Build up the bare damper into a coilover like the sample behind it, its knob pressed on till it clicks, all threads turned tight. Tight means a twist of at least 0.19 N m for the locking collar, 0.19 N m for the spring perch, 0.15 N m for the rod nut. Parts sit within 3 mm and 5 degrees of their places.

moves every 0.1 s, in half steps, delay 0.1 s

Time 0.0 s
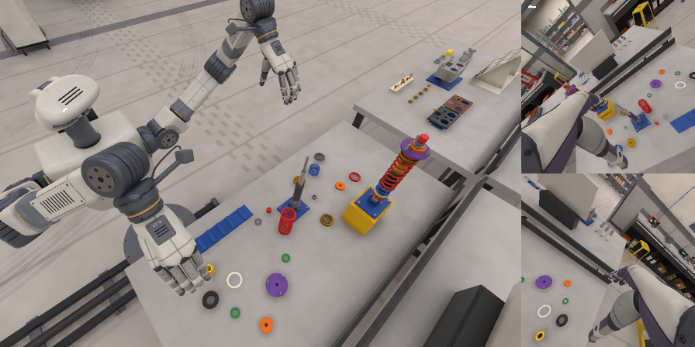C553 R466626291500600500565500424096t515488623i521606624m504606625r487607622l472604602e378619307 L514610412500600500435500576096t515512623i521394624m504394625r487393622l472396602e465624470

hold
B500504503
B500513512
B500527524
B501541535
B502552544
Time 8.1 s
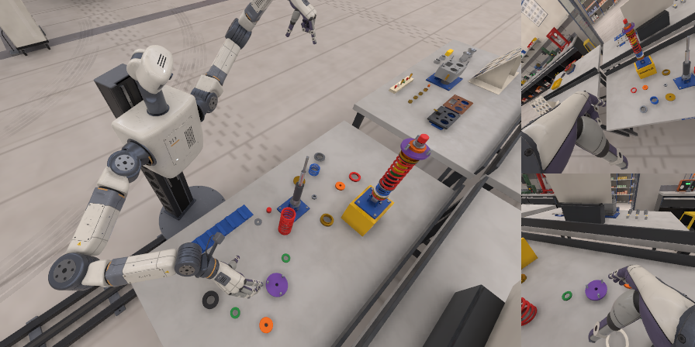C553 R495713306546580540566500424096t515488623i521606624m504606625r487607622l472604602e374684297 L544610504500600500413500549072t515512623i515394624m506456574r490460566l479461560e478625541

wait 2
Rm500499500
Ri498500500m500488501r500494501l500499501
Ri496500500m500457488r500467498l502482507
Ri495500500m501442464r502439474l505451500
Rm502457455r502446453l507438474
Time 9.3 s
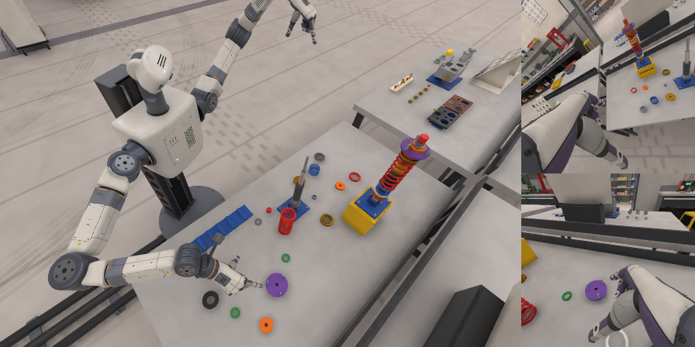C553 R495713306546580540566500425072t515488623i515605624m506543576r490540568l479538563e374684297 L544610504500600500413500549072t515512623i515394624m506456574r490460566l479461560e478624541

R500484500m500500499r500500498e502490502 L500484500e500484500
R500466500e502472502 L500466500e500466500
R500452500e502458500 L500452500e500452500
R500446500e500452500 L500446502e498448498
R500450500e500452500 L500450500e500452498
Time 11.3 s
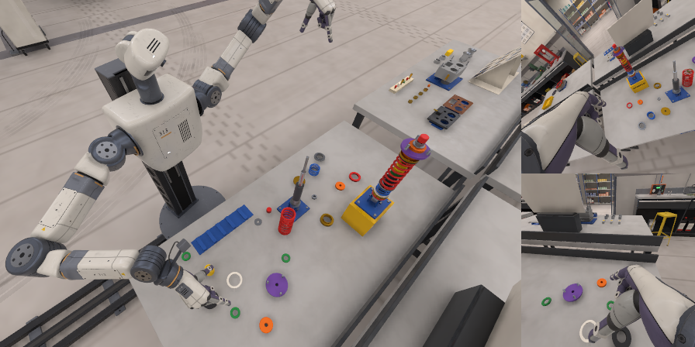C553 R471700292552580531552500415072t515488623i515606624m506543574r490540566l479539560e352671304 L553597478500600500422500563072t515512623i515394624m506456574r490460566l479461560e494611528

hold
hold
hold
hold
hold
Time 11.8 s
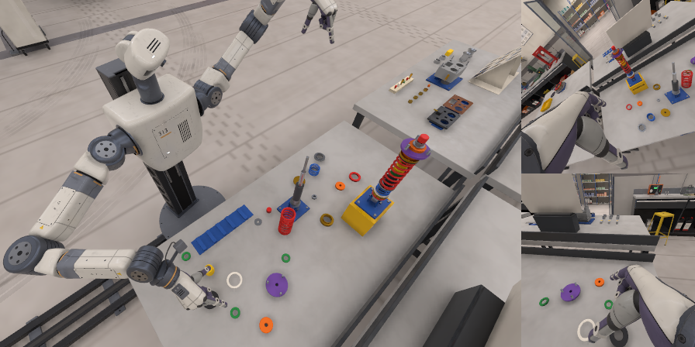C553 R471700291552580531551500414072t515488623i515606624m506543574r490540566l479539560e350671304 L554597478500600500423500563072t515512623i515394624m506456574r490460566l479461560e496611526

hold
hold
hold
hold
hold
B500500492
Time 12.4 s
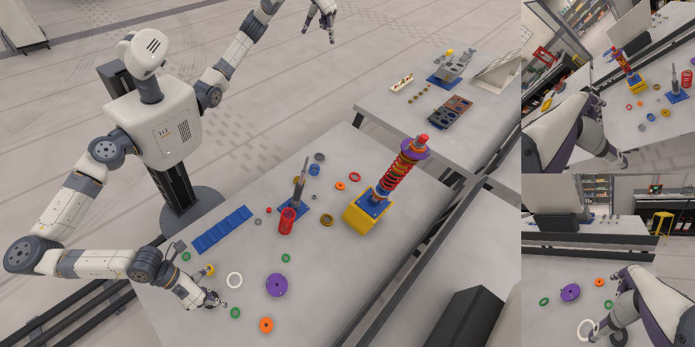C553 R471700291552580531551500414072t515488623i515606624m506543574r490540566l479539560e350671304 L554597477500600500423500563072t515512623i515394624m506456574r490460566l479461560e496611526

B500500477
B500500459
B500500444
B500500435
B500500431
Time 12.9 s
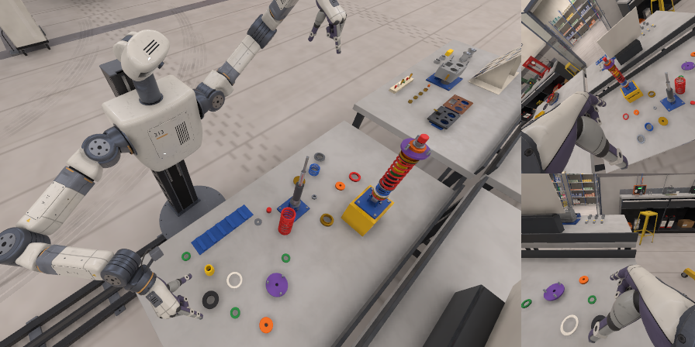C553 R452700283555580524540500408072t515488623i515606624m506543574r490540566l479539560e337671310 L558597458500600500431500573072t515512623i515394624m506456574r490460566l479461560e504611516

B500500433
B500500440
B500500452
B500500469
B500500486
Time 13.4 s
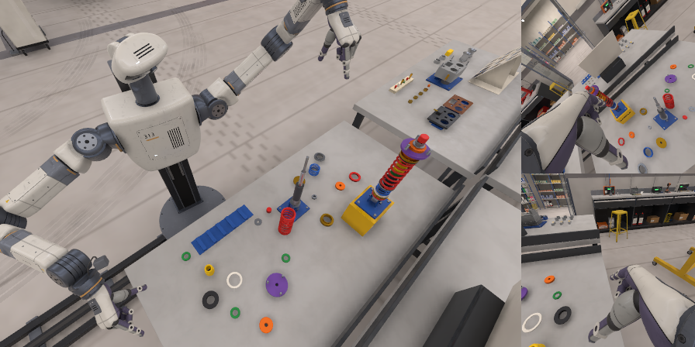C553 R417700275559580512519500402072t515488623i515606624m506543574r490540566l479539560e308671329 L558597422500600500449500586072t515512623i515394624m506456574r490460566l479461560e520611488

hold
hold
hold
hold
hold
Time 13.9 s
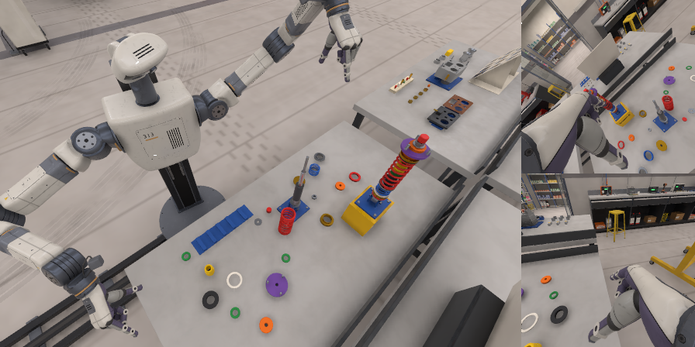C553 R416700276559580511519500402072t515488623i515606624m506543574r490540566l479539560e307671329 L558597422500600500449500586072t515512623i515394624m506456574r490460566l479461560e520611487

L510518502497492503500t500489501i500511501
L521540505497482505500
L539574509494470511500t500487501i500508501
L553598510489458514500t500495500i500506500
L561616511484452515500t500497501i500505501
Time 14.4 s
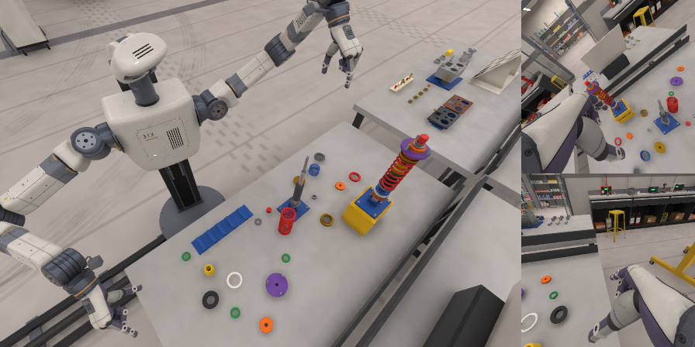C553 R416700276559580511519500402072t515488623i515606624m506543574r490540566l479539560e307671329 L563606423495600497438500578053t515499624i515406625m506456574r490460566l479461560e522617490

L565624512484448515500t500489501i500514501m500500498r500500498l500499498
L563624512483448513500t500493500i500505500m500500499r500500499l500500499
L563626514483448513500t500485499i500513499m500500498r500500498l500500498
L561626513481448510500t500505499i500493499m500500501r500500501l500500501
L561628513482450508500e511654468
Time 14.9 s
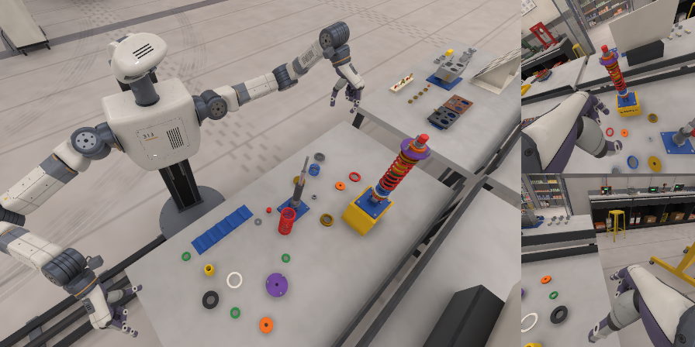C553 R416700276559580511519500402072t515488623i515606624m506543574r490540566l479539560e307671329 L579639425489596476409500541034t515487625i515419626m506456573r490460565l479461558e532656491

L561626511482450506500m500500502
L560628515483450504500t500504500
L558626515481452502500
L559626513482454500500
L559628513482454500500
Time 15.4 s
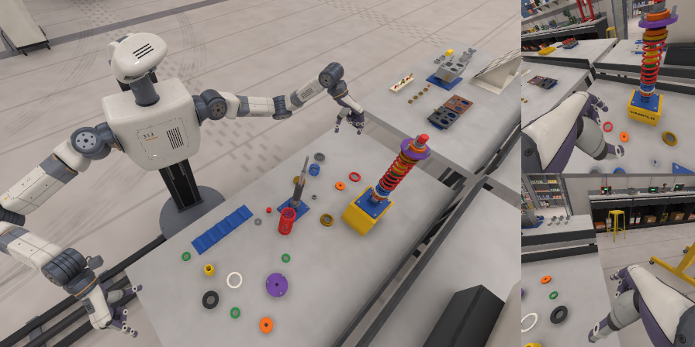C553 R416700276559580511519500402072t515488623i515606624m506543574r490540566l479539560e307671329 L594669428499591458400500501049t515497625i515410625m506456574r490460566l479461560e528688484

L559626513482456498500
L559626513484458497500e454580488
L557624511485460495500
L557628511487460495500
L558628509487462495500
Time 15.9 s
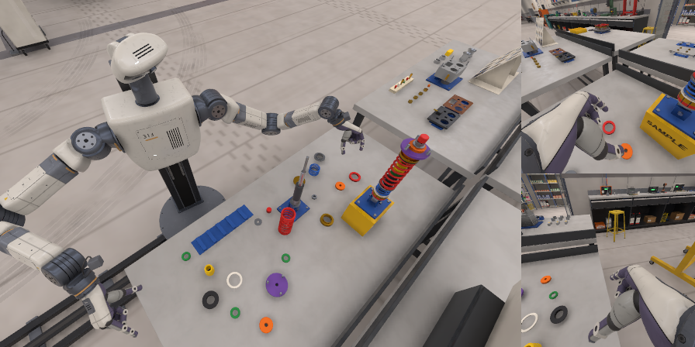C553 R416700276559580511519500402072t515488623i515606624m506543574r490540566l479539560e307671329 L607697430516584448405500470049t515497625i515410625m506456574r490460566l479461560e519704481

L559628509487466493500
L558626509489470494500
L558622509491474494500e481530465
L554612508493478494500
L544588506495486495500
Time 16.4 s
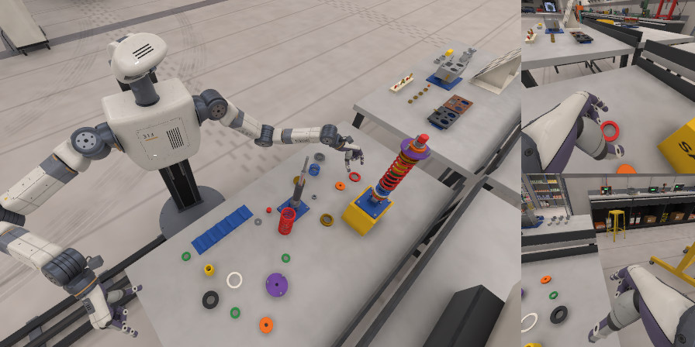C553 R416700276559580511519500402072t515488623i515606624m506543574r490540566l479539560e307671329 L622727432533578447416499446049t515497625i515410625m506456574r490460566l479461560e511716472

L530560503498492498500
L518528502
hold
hold
hold
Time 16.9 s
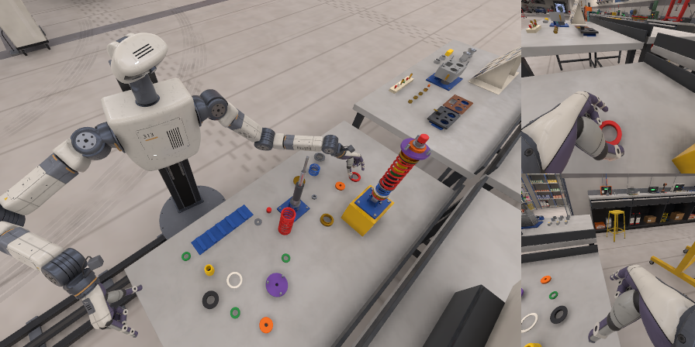C553 R416700276559580511519500402072t515488623i515606624m506543574r490540566l479539560e307671329 L627737433537577448418500442049t515497625i515410625m506456574r490460566l479461560e511718468

L500500500
L500504500
L500518500
L500536502
L500544500
L500540500
L500524500
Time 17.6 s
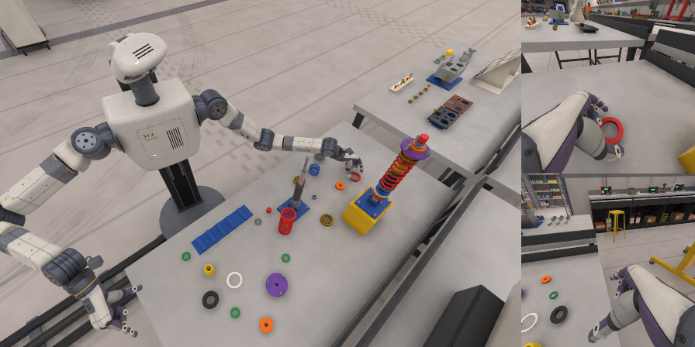C553 R416700276559580511519500402072t515488623i515606624m506543574r490540566l479539560e307671329 L627743433537577448418500442049t515497625i515410625m506456574r490460566l479461560e510719467

hold
hold
Lt498496500i499506500
L500504500500500500500
Li499506500
Lt499496500i500506500
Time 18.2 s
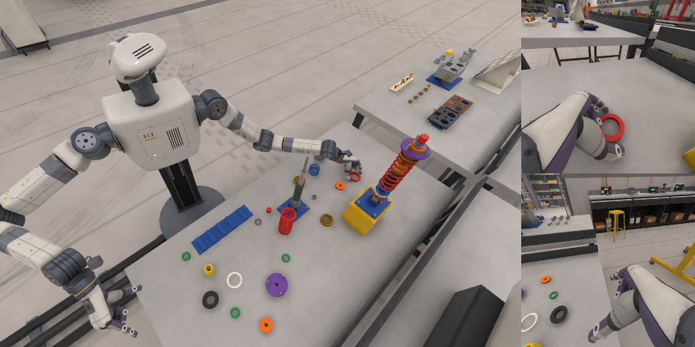C553 R416700276559580511519500402072t515488623i515606624m506543574r490540566l479539560e307671329 L627745433537577448418500442046t516495625i515413625m506456574r490460566l479461560e510719467

Lt499496500i500506500
Lt499496500i500506500
Lt499496500i500505500
Li499505500
Lt498496500i499505500
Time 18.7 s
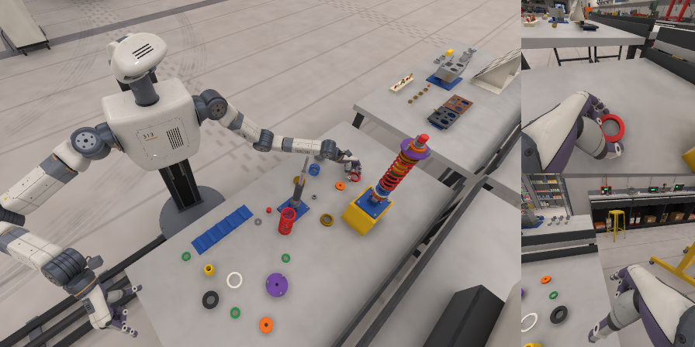C553 R416700276559580511519500402072t515488623i515606624m506543574r490540566l479539560e307671329 L627745433537577448418500442039t517492625i516419625m506456574r490460566l479461560e509719467

Lt498501500
Lt499502500i500501500
Lt499496500i500504500m500500499
Lt499491499i500508499m500500497r500500497l500500497
Ll501500497
Lt499491499i500510499m500500497r500500497
Li501510499m500500497r500500497l501499498
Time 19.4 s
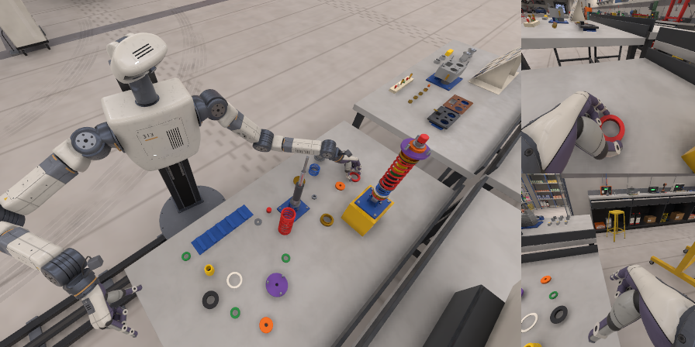C553 R416700276559580511519500402072t515488623i515606624m506543574r490540566l479539560e307671329 L627745433538576448418500442035t516489624i515422625m506456570r490460562l479460556e509719467

Lt500491500m500500497l500500498
Lm500500497r500500497l500500498
Lm500500497r500500497l500500498
hold
L498494498m500500497r500499497l500499498
L493474494
L484450490500502500500
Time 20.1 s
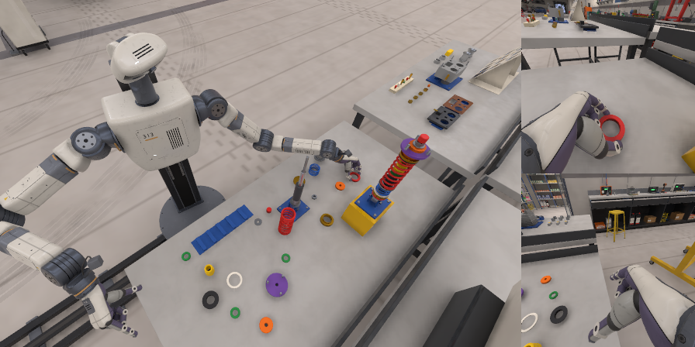C553 R416700276559580511519500402072t515488623i515606624m506543574r490540566l479539560e307671329 L627745433537577448418500442035t516489625i515422625m506456565r490459558l479460553e509719467

L470432485500504500500m500499498r499499499l500499499
L456418476500508500500e493500523
L442406467500512500500
L431394460500514500500r500499499l500500499
L424390457500516500500
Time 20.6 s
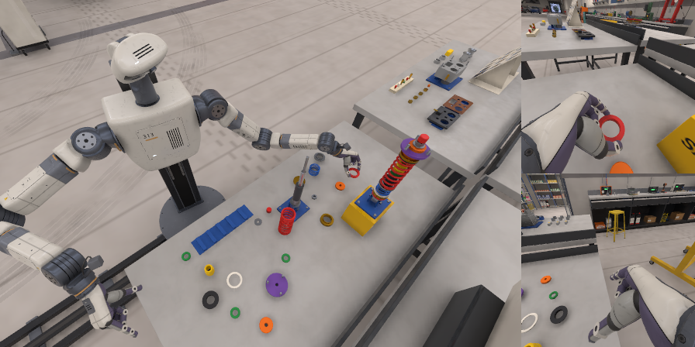C553 R416700276559580511519500402072t515488623i515606624m506543574r490540566l479539560e307671329 L619729428535577446416500446035t516489625i515423625m506455563r490458557l478458552e508720470

L422388454500516500500
L420386454500516500500e517484508
L420386454500516502500e526476504
L420388454500516502500e533472497
L421388452500516502500e541466489
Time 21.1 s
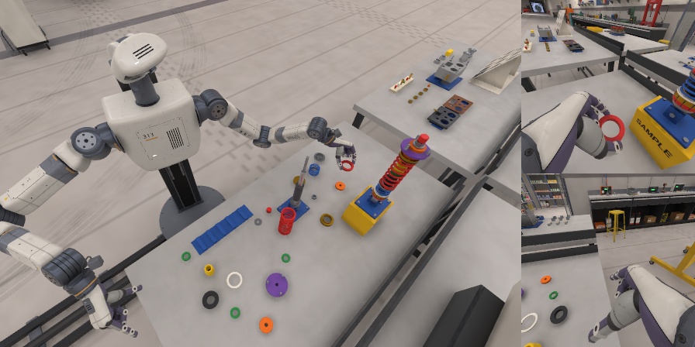C553 R416700276559580511519500402072t515488623i515606624m506543574r490540566l479539560e307671329 L598699416528577442409500457035t516489625i515423625m506455563r490457556l478459551e512716472

L419390451500516500500e547460484
L417390451500516500500e552452479
L417390451500518500500e557444472
L416390453500518502500e563422491
L415390450500518502500e569388521
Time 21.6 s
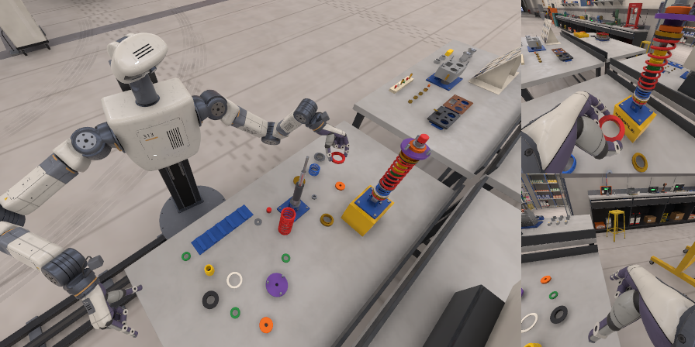C553 R416700276559580511519500402072t515488623i515606624m506543574r490540566l479539560e307671329 L580676406521577439405501468035t516489625i515423625m506455563r490457556l478459551e521708468

L413392450500518500500e566354551
L409394447500518500500e559322568
L415412450498516502500e537318563
L427438459498514502500e518358549
L441460469498512502500e511428496
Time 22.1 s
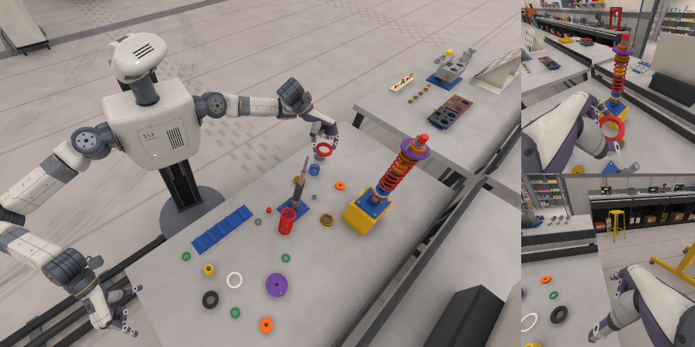C553 R416700276559580511519500402072t515488623i515606624m506543574r490540566l479539560e307671329 L556650392512577437402501482035t516489625i515423625m506455563r490457556l478459551e536666480

L449472470500512502500t501491499r500499500e516482463
L455506472500510502500e507490485
L466546478500508502500e489476539
L482586490e465438595
L493608496e452404614
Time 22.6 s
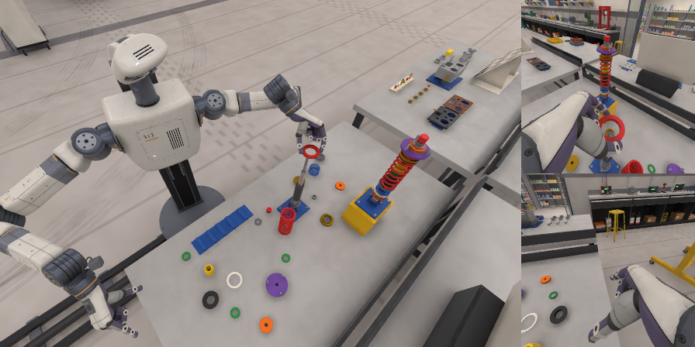C553 R416700275559580511519500402072t515488623i515606624m506543574r490540566l479539560e307672329 L545651386507577436401500490035t516489624i515423625m506455563r490457556l478459551e535659484

L498622502500500500500e451394592
L498626500
L500624500
L502620500
L502596502
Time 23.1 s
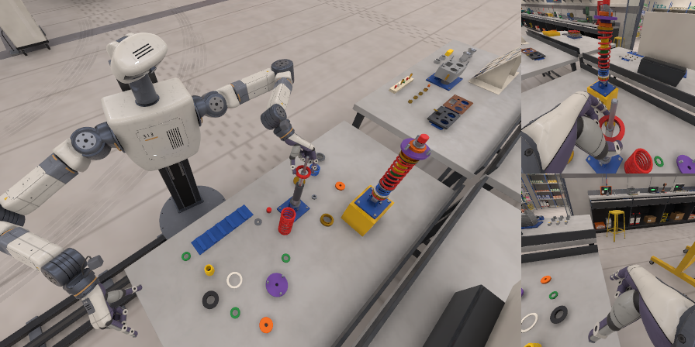C553 R416700276559580511519500402072t515488623i515606624m506543574r490540566l479539560e307671329 L545678386506577436400500490035t516489624i515423625m506455563r490457556l478459551e528644496

L500570502
L500536500
hold
hold
hold
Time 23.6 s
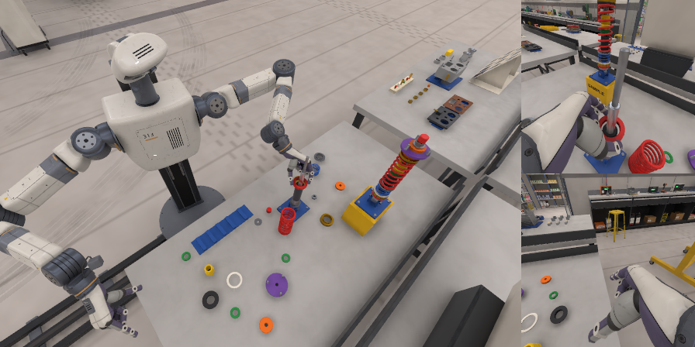C553 R416700276559580511519500402072t515488623i515606624m506543574r490540566l479539560e307671329 L545693386506577436400500490035t516489624i515423625m506455563r490457556l478459551e529645495

hold
L500506500
L500514500
L500534500
L502552500
L500572500
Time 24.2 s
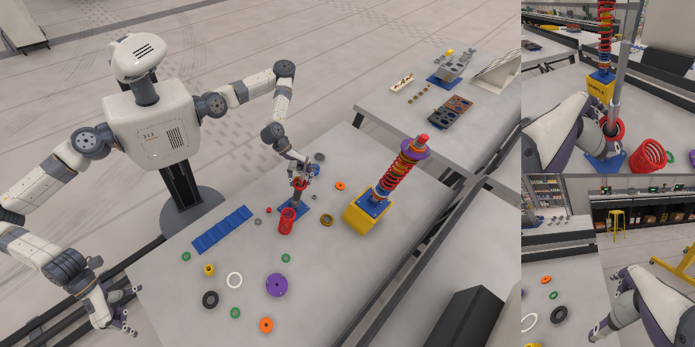C553 R416700276559580511519500402072t515488623i515606624m506543574r490540566l479539560e307671329 L545696386506577436400500490035t516489624i515423625m506455563r490457556l478459551e529646495

L500584500t502491500i500509499
L500590500
L500586500
L500564500
L500546500
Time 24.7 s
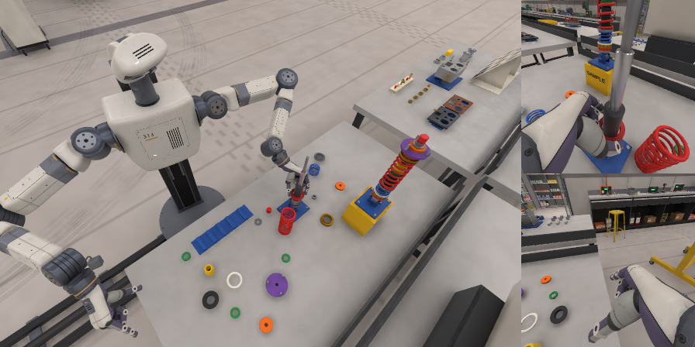C553 R416700276559580511519500402072t515488623i515606624m506543574r490540566l479539560e307671329 L545717386506577436400500490035t517489625i514423625m506455563r490457556l478459551e532657491

L500534500
L500534500t499491499
L500528500
L500522500
hold
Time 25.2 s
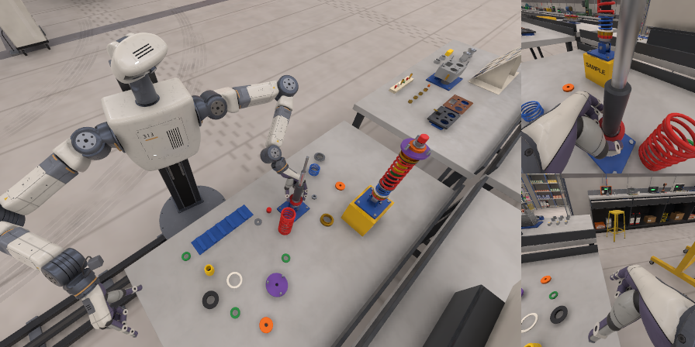C553 R416700276559580511519500402072t515488623i515606624m506543574r490540566l479539560e307671329 L545725386506577436400500490035t516489624i514423625m506455563r490457556l478459551e532661490

hold
hold
L502502498500520500500t501487499i502514498
L504502499500544500500t500485499i502515498
L509502498500568500500t501484498i502516497
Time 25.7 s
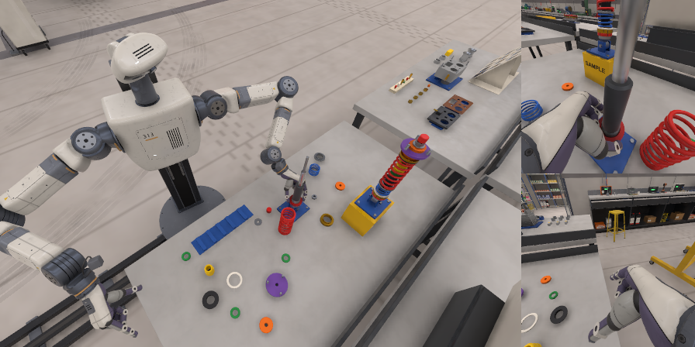C553 R416700276559580511519500402072t515488623i515606624m506543574r490540566l479539560e307671329 L545726386502577436400500498035t516489624i515423625m506455563r490457556l478459551e532656491

L509502496500582502500
L507502495500576502500
L505500497500556500500t500483499i502515498
L502500498500540500500
L502500498500534500500
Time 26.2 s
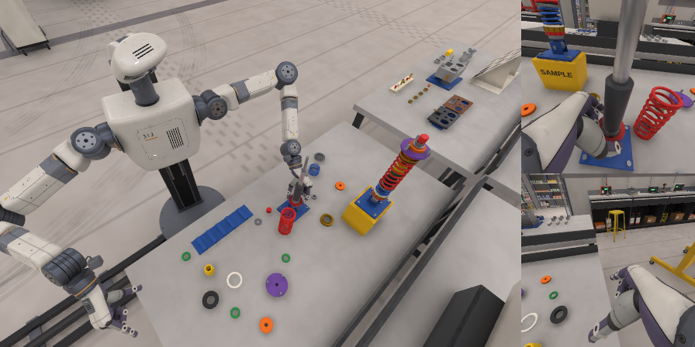C553 R416700276559580511519500402072t515488623i515606624m506543574r490540566l479539560e307671329 L545726385469577444412500548035t517489624i515424625m506455563r490457556l478459551e530646493

L505500497500532500500
L505500497500532500500t499485498
L503500495500534500500e518462447
L503500495500544500500
L504500493500556500500
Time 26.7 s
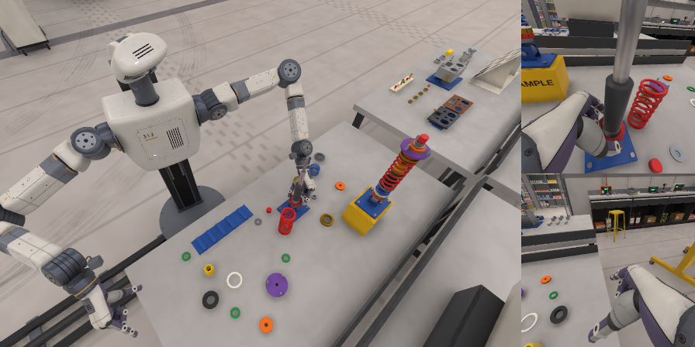C553 R416700276559580511519500402072t515488623i515606624m506543574r490540566l479539560e307671329 L545726385454577456432500573035t517489625i515424625m506455563r490457556l478459551e534637483

L504502493500564500500
L504502493502574500500
L502500490502588500500
L500502490502588500500t500491499i501507499
L500502492500576502500t500501500i500501500
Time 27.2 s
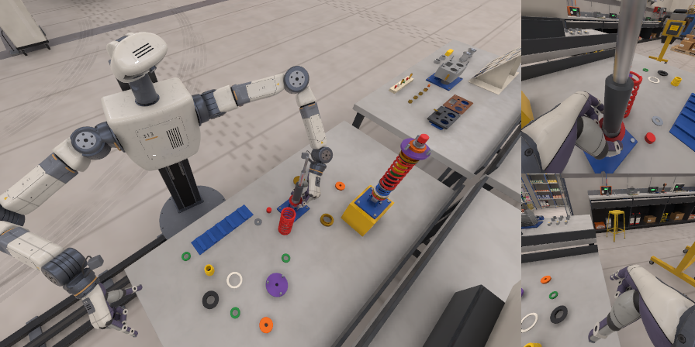C553 R416700276559580511519500402072t515488623i515606624m506543574r490540566l479539560e307671329 L545726384438577486478500598035t516490625i515424625m506455563r490457556l478459551e539635462

L500502498500540500500t500502500i500498500
L501504504500492500500t500503500i500495500
L503502513500448500500t499506500i500488500m500501503r500501502l500501501
L502500517500422500500t498506500i500490500m500500506r500500504l501502505
L499500514500412500500t499501500i500494500m500500506r500501504l501501504
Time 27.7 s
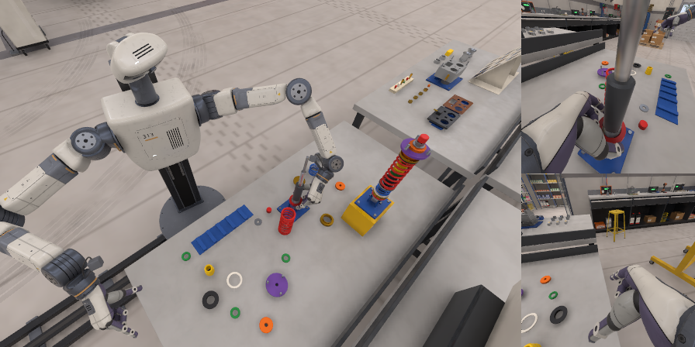C553 R416700275559580511519500402072t515488623i515606624m506543574r490540566l479539560e307671329 L545727385436577493490500600045t517496625i515415626m506456565r490457557l478459551e539636461

L496500507500426500500t499497500i500499500m500500506r500503504l501502504
L495502505500442500500m500501505r500503504l500501504
L499500504500456500500m500501504r500501504
L499502506500460500500r500499503l500499503
L499500506500460500500r500500502l501500502
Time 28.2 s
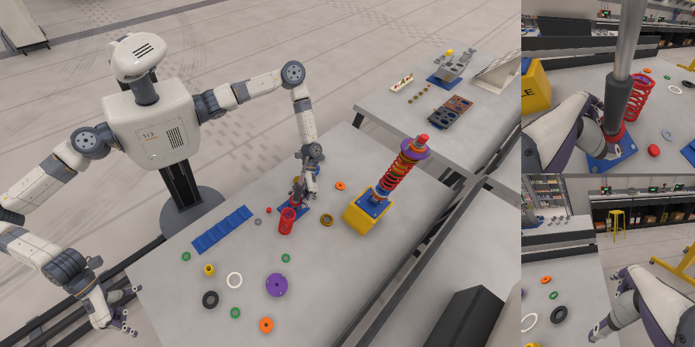C553 R416700276559580511519500402072t515488623i515606624m506543574r490540566l479539560e307671329 L545727385447576463443500582045t515495625i515412625m506457573r490460563l478461558e535637479

L497500505500460498500r500500502
L497500503502464500500
L496500501502470500500m500500501
L498500502500474500500
L496500499500474500500
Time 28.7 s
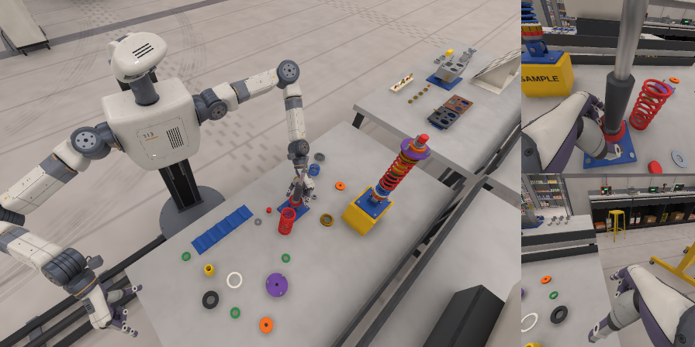C553 R416700276559580511519500402072t515488623i515606624m506543574r490540566l479539560e307671329 L545727386460577450421499561045t515494625i515412625m506457574r490460566l479461560e531644491

L498498500500474500500
L498500502500472500500
L498500502498472498500
L498500502500474498500
L498500502500470500500
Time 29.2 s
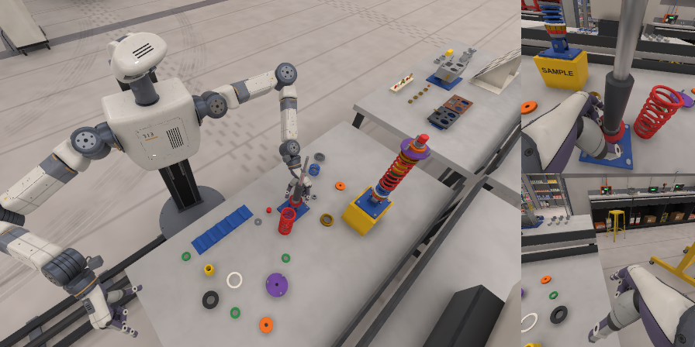C553 R416700276559580511519500402072t515488623i515606624m506543574r490540566l479539560e307671329 L545727386475577441408500539045t515494625i515412625m506457575r490460566l479461560e530649495

L494500501500448500500
L490500500500426500500
L488500499500412500500t500496500i500505500
L490500498500408500500
L488502497500406500500t500496500i500504500
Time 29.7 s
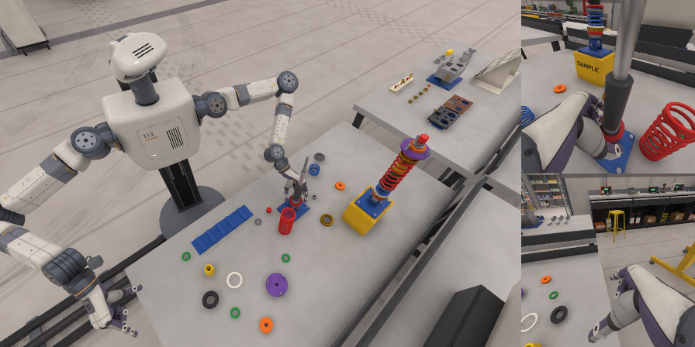C553 R416700276559580511519500402072t515488623i515606624m506543574r490540566l479539560e307671329 L544727386503576436400500495043t515494625i515414626m506457575r490460566l479461560e532659490

L489502495502416500500t500497500i500505500
L491502496502430500500t500497500i500505500
L495500497502454500500t500497500i500505500
Lt500497500i500499500
L502502500500512500500t500496500
